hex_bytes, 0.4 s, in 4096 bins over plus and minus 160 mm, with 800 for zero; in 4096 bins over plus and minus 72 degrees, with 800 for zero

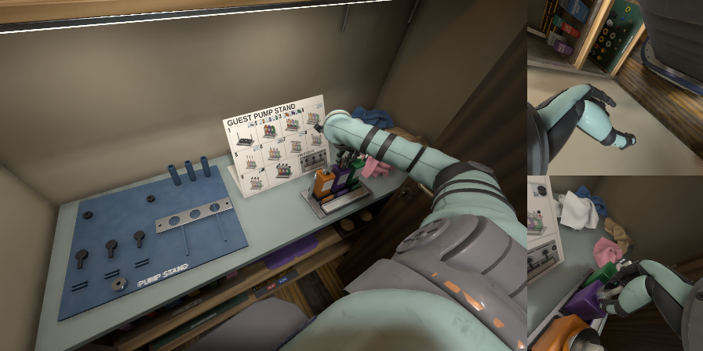R 288 503 529, 0 100 0, 91 1 41, 27, tips 14 19 104, 20 59 105, 5 59 105. L -289 872 -236, 5 85 -53, 41 -50 -76, 39, tips 13 -4 104, 12 -75 105, 6 -36 62. Base. Head -31 46. Camera 1483, 1 74 67, 100 -2 0

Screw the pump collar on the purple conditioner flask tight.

7FE8098088008056F19BA7EE77781A80C85780E801847812800800800800800800835800800800800800800800800800800800800800800
